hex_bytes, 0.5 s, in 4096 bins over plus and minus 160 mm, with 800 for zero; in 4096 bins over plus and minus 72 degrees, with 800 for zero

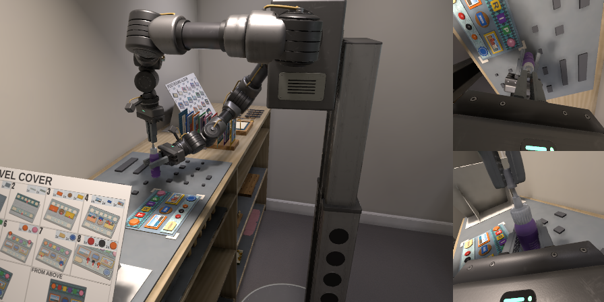R -281 500 1103, -72 14 -68, -68 0 73, 32. L -266 408 1117, 0 100 0, -68 0 73, 8. Base. Camera 1467, 0 38 93, 100 0 0

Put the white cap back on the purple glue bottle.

800800800800800800FFF80A805883800800800FF9800800800
